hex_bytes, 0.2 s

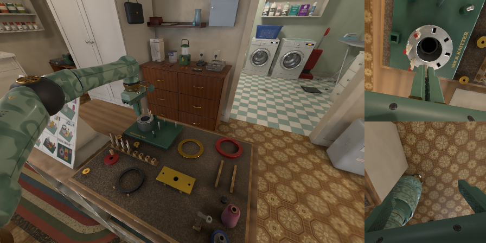R 447 237 24, 0 100 -1, 91 0 -41, 110. L -211 365 554, 0 100 1, -42 1 -91, 4. Base. Camera 470, 0 60 80, 100 0 0

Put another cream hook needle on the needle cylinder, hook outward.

8008008008008008000008007F8805800800800FFF800800800
